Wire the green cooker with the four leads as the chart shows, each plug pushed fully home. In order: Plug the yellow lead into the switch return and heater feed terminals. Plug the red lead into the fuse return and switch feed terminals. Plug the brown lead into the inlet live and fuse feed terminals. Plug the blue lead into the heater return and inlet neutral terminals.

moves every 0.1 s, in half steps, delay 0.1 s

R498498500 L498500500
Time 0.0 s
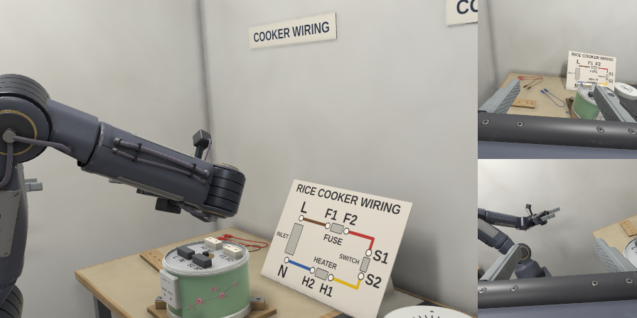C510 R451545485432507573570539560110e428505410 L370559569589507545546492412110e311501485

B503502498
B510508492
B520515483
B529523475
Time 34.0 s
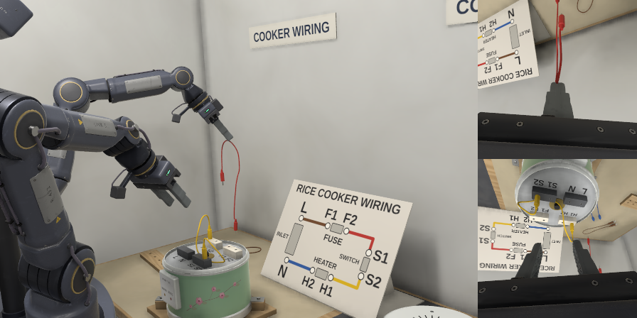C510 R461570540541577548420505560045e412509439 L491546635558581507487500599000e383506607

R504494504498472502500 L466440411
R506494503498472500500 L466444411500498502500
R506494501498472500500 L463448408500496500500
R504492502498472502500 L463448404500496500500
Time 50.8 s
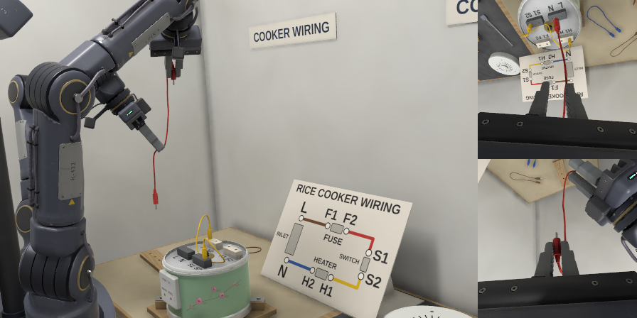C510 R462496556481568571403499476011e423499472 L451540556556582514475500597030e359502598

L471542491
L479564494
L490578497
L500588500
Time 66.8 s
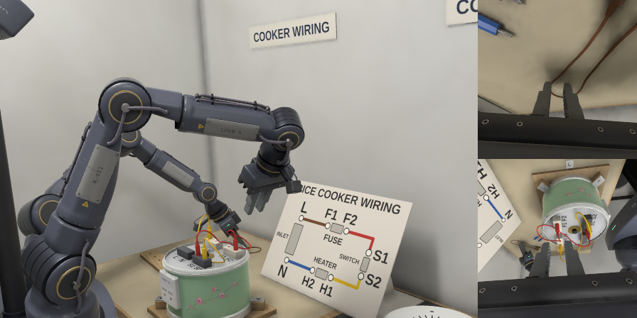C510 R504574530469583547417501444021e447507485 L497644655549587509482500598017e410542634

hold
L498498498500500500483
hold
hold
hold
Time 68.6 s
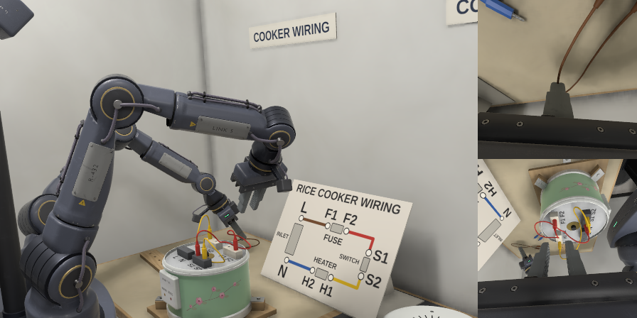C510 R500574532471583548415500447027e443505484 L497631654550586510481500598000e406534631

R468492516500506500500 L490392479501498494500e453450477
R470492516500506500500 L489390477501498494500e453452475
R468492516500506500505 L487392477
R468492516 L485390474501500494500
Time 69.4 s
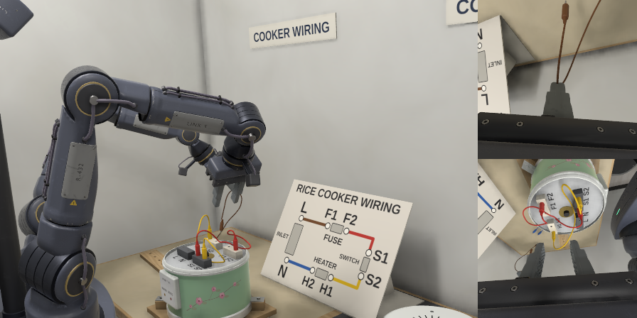C510 R487571539475582551411501454038e433501477 L492586645557581512480499598000e386513618

R468492518500506500505 L480398462501500494500
R468492518500506500500 L475402457499500494500
R468494516500504502503 L472402451501500494500
R468494516500506500500 L468406447501498494500
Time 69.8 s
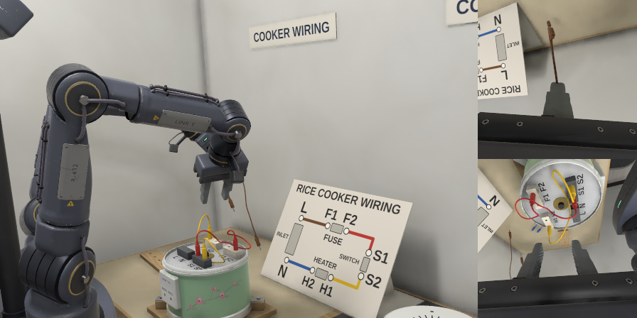C510 R481569543477583551409500458043e429500474 L488565637561578513479500598000e377507611

R468494516500506500500 L465412442501498494500
R468492518502506500500 L463418438501500494500
R470494518500506500505 L462420434501500494500
R468494518500506500500 L460422428
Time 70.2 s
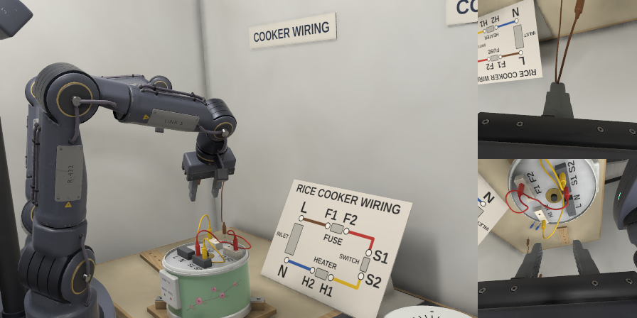C510 R474568546479582553408500462046e426500470 L481547626564575515478500598000e366503605

R468494516 L458428428502500496500
R470494516500504500500 L457434426501498494500
R470496518500506500500 L455436423501498494500
R468496518502506500500 L453438421501500494500
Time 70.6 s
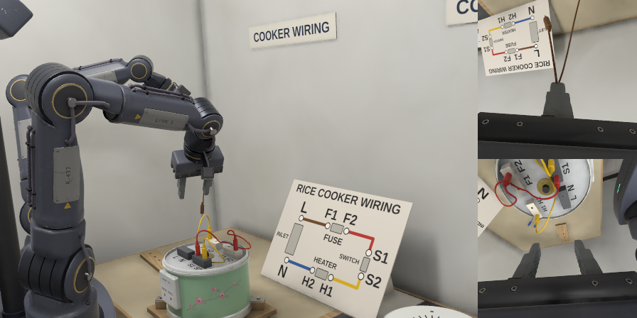C510 R468567550480582553406500465051e424500467 L473532611567573516478500597000e356503600

R468498518500506502500 L452440419501500494500
R468496520500506500500 L452444417501500494500
R468498520500506500500 L452446417499498494500
R470500520502506500500 L455454425499498494500
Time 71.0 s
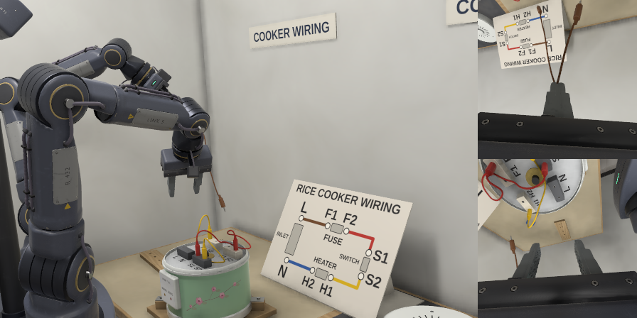C510 R462567554483582554405500470051e422500465 L463520594570569517477499597000e349503598

R472502519500506500500 L458460430501500494500
R474504519500504500500 L465468442502500496500
R482506516500504500500 L473474455502500496500
R487508512500504500500 L480482464502500496500
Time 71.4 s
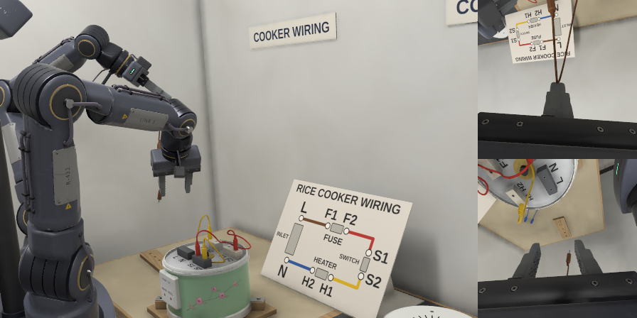C510 R456567558485582555404500473051e422500464 L455511580573566518476500597000e347504598

R493508507500504500500 L485486476502500496500
L492492487
L497496494
R498498500
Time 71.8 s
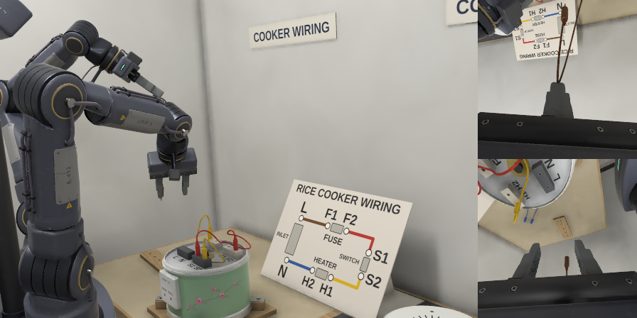C510 R455569560486582555403500476051e422500465 L452508575574564519476500597000e347504599

hold
hold
hold
hold
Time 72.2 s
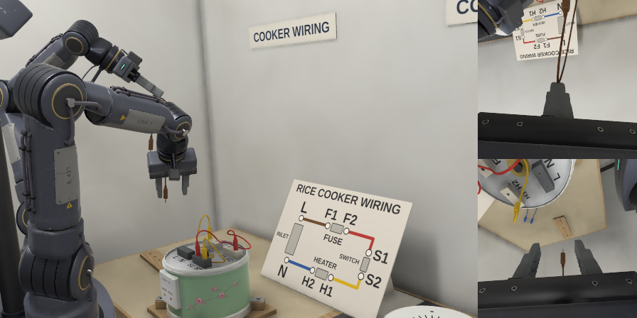C510 R455569560486582555403500476051e422500465 L452508575574564518476500597000e347504599

L498502498
hold
hold
L498498500
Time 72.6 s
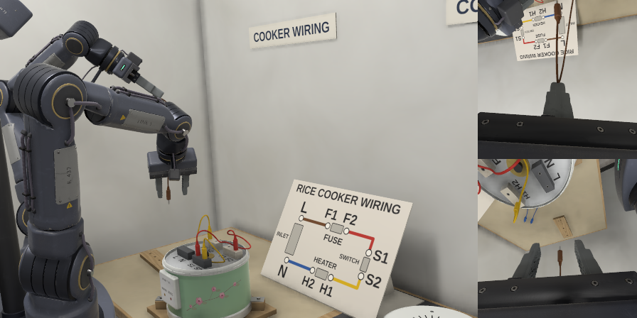C510 R455569560486582555403500476051e422500465 L452509575574564518476500597000e347504599

hold
hold
hold
hold
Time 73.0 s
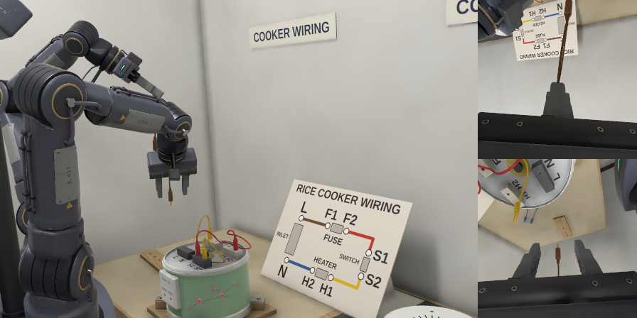C510 R455569560486582555403500476051e422500465 L452509575574564518476500597000e347504599

hold
hold
hold
hold
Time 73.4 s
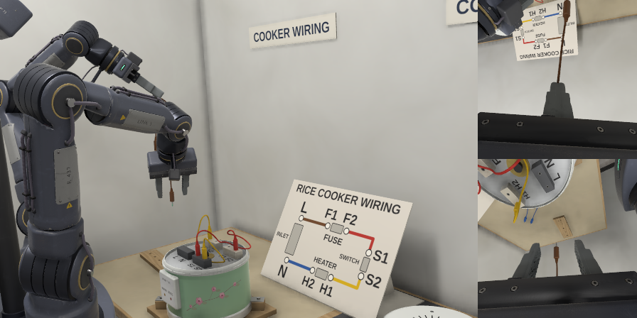C510 R455569560486582555403500476051e422500465 L452509575574564518476500597000e347504599

hold
hold
hold
hold
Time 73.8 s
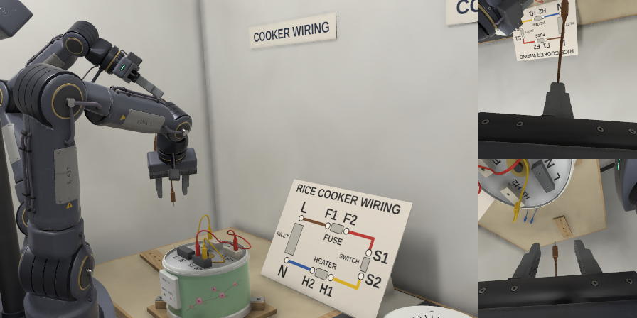C510 R455569560486582555403500476051e422500465 L452509575574564518476500597000e347504599

hold
hold
hold
hold
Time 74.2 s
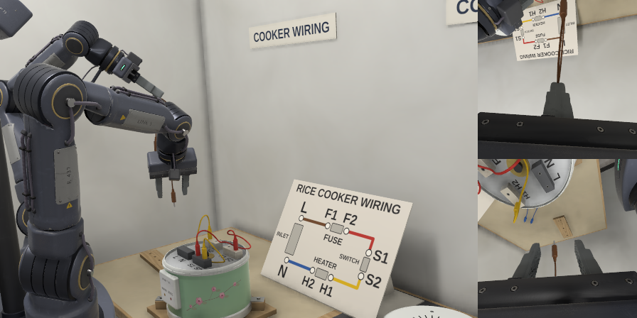C510 R455569560486582555403500476051e422500465 L452509575574564518476500597000e347504599

hold
hold
hold
hold
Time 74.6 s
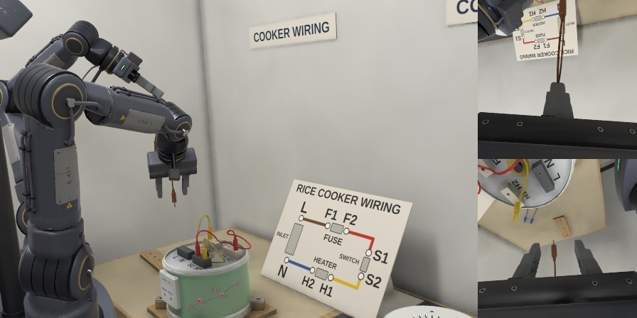C510 R455569560486582555403500476051e422500465 L452509575574564518476500597000e347504599

R498518538500500500486
R499534579502500500482e508488588
R494536591
R490524574
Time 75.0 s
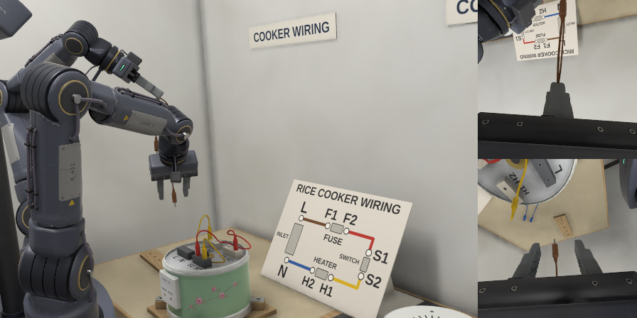C510 R455572568486582556403500476051e423499473 L452508575574564519476500597000e347504599

R491512541
hold
hold
R500498498500500500468
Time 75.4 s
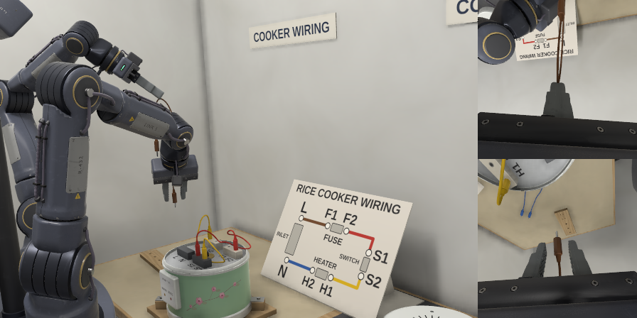C510 R453576578486582556403500476033e424499483 L452509575574564518476500597000e347504599

hold
hold
hold
hold
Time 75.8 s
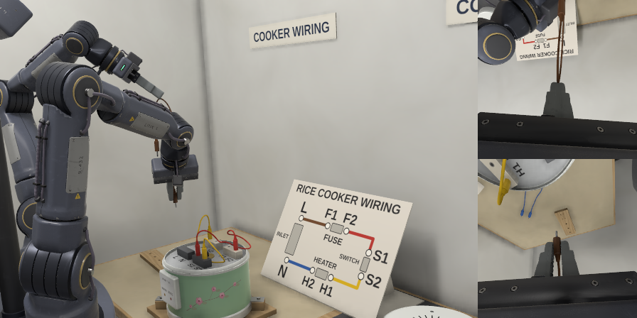C510 R454576578486582556403500476011e424499483 L452509575574564518476500597000e347504599

hold
R499488490502500500500 L494502497498500502500
R500474482504500500500 L487508495498500504500
R501456474504500500500 L481514494499500506500
R504442467506500501500 L477522493499500506500
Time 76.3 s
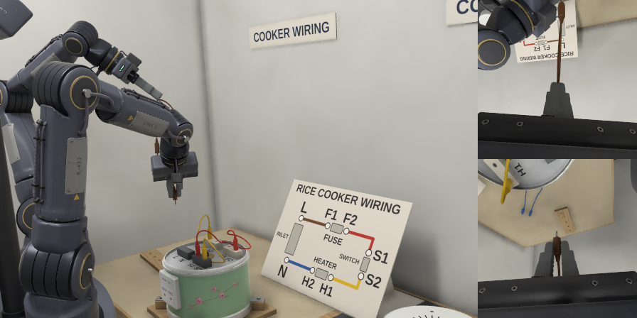C510 R454573576486581557403500476011e423499481 L451510575573566518476500597000e346504599

R505426459506500501500 L473528491499500508500
R505414455506500501500 L471532491499500508500
R505406457506500503500 L469538491497500510500
R504406461506500503500 L471538491497498508500
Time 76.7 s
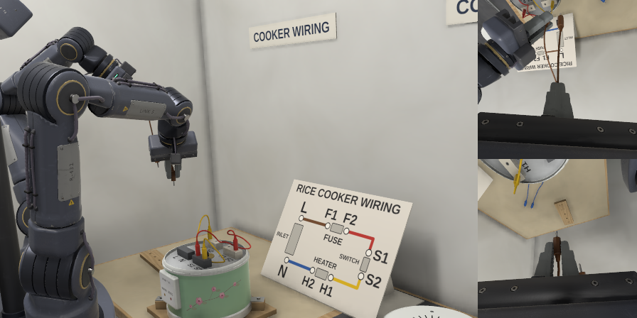C510 R455557568485578561403501476011e422499469 L445516573569570517476500597000e342505598

R502404468506500501500 L475540493497500508500
R499400474506500501500 L479542494497500510500
R496396484506500501500 L483546496497500510500
R495396494506500501500 L487546495499500510500
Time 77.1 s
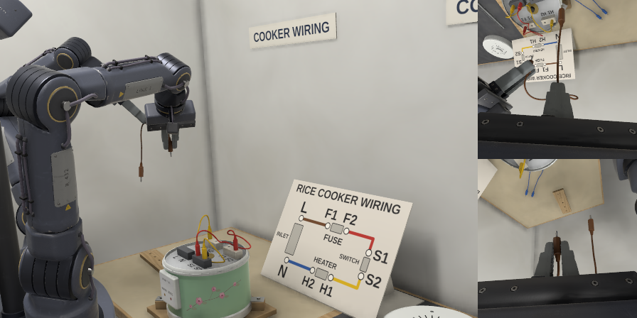C510 R456536561484575564403500476011e421501460 L441525572564575516476500597000e338506597

R493396505506500501500 L492546499499500508500
R489398513506500503500 L498544500497500508500
R487400526506498503500 L502538500497500508500
R488406532506500501500e500490554 L504532500497500508500
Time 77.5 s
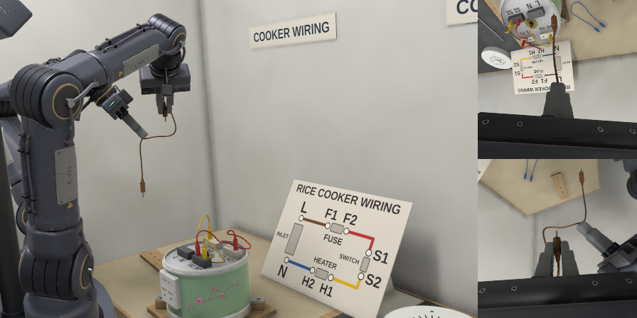C510 R454515563483572567403500476011e421500463 L440534572559579515476500597000e337507597

R488416534508500501500e498492555 L504524502499500506500
R485430530508500501500 L502516502498500504540
R489448523506500501500 L500508498500500502540
R492464517504500502500 L498504498500500502540
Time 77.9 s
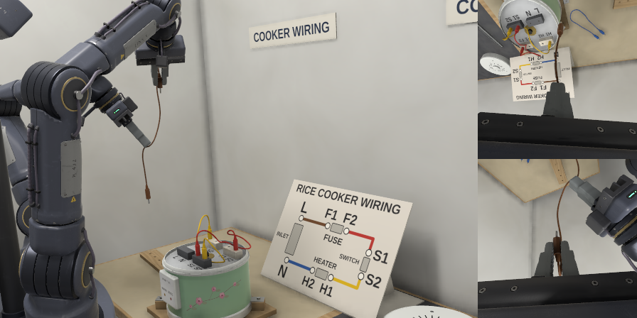C510 R452498569483569570403500476011e421499474 L441539572556582514476501597000e338506597

R497482508 L487504495500500500540
R498494502 L479510492500500500540
L471526491500500500538
L471542491
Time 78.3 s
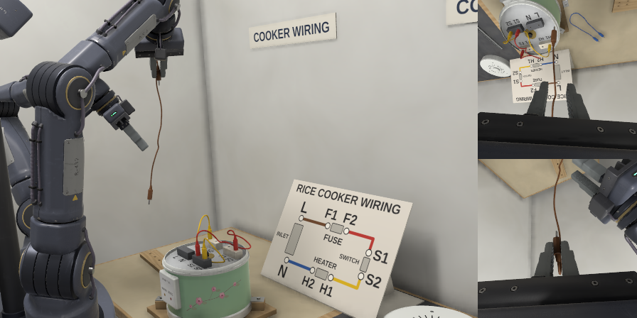C510 R451495571482568571403500476011e422499478 L438541571556582514476500597034e337507597

L477564495
L490578497
L502588500
L510586501
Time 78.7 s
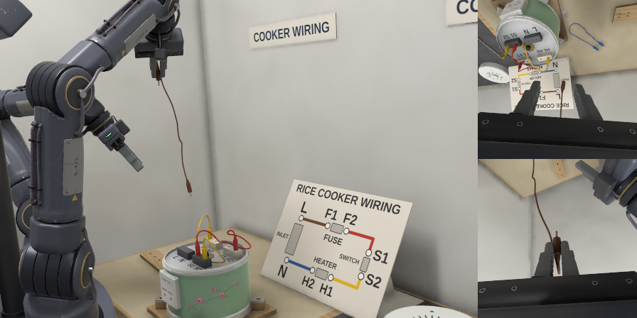C510 R451495571482568571403500476011e422499478 L435555570556582514475500597050e331509596

L512570501
L510550501
L506524499
R498498498 L502508500
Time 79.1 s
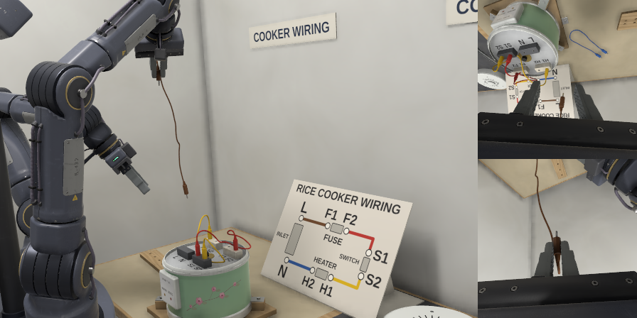C510 R451495571482568571403500476011e422499478 L437568571556582514476500597050e334507596

hold
hold
hold
hold
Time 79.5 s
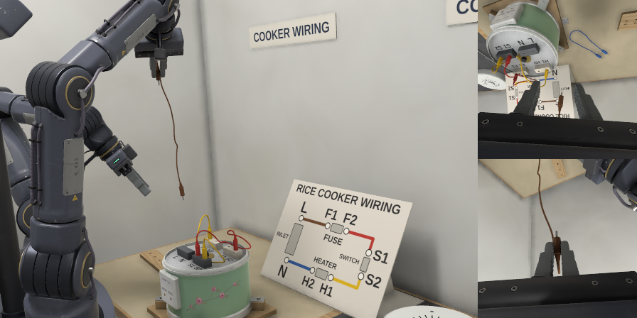C510 R451495571482568571403500476011e422499478 L437569571556582514476500597050e335507596

hold
hold
hold
hold
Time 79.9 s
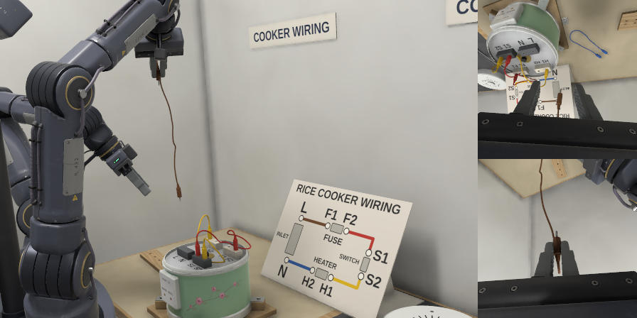C510 R451495571482568571403500476011e422499478 L437569571556582514476500597050e335507596

hold
hold
hold
hold
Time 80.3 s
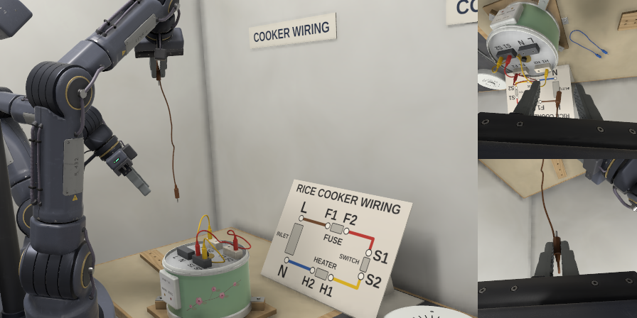C510 R451495571482568571403500476011e422499478 L437569571556582514476500597050e335507596

hold
hold
hold
hold
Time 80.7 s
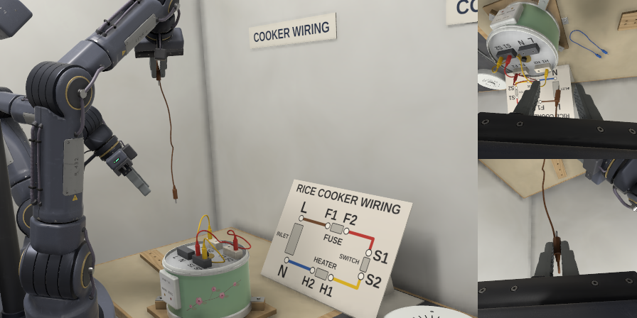C510 R451495571482568571403500476011e422499478 L437569571556582514476500597050e335507596

hold
hold
hold
hold
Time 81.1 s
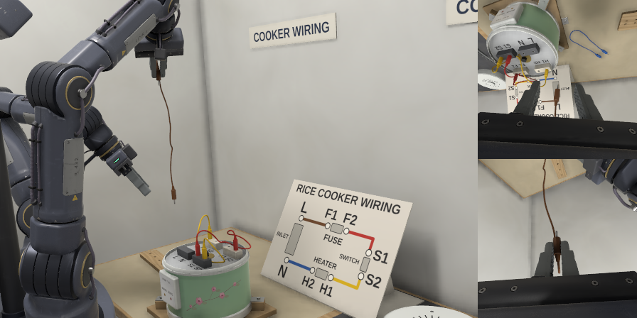C510 R451495571482568571403500476011e422499478 L437569571556582514476500597050e335507596

hold
hold
hold
hold
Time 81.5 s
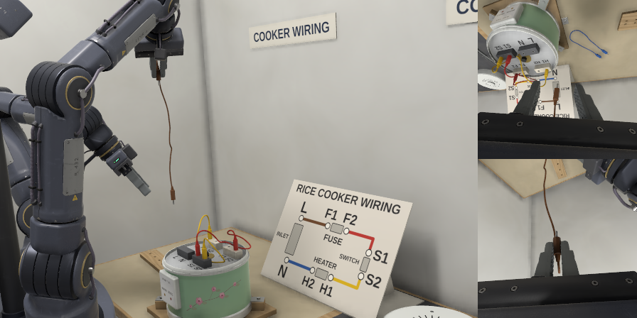C510 R451495571482568571403500476011e422499478 L437569571556582514476500597050e335507596

hold
hold
hold
hold
